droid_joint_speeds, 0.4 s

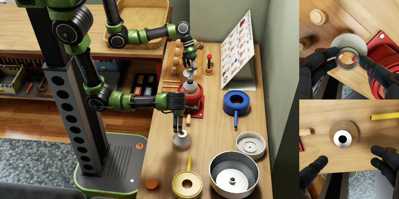R joints 6 0 103 41 -103 93, 473 -187 913, 0 0 -100, 0 -100 0, 71, tips 0 -45 145, 12 44 146, -12 44 146. L joints 10 -3 103 35 -82 115, 490 227 895, -1 1 -100, 56 -83 -2, 31, tips 0 23 145, 12 -24 146, -12 -25 146. Torso joints 735. Base. Camera 614 -1252 2190, -17 68 -72, 98 16 -9

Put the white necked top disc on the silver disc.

[0.00, 0.00, 0.00, 0.00, 0.00, 0.00, 0.43, 0.000, 0.000, 0.000, 0.000, 0.000, 0.000, 0.000, 0.000, 0.000, -0.52, 0.10, 0.49, -0.41, -0.10, 1.00, 0.87, 0.000, 0.000, 0.000, 0.000, 0.000, 0.000, 0.000, 0.000, 0.000, 0.000, 0.000, 0.000, 0.000]
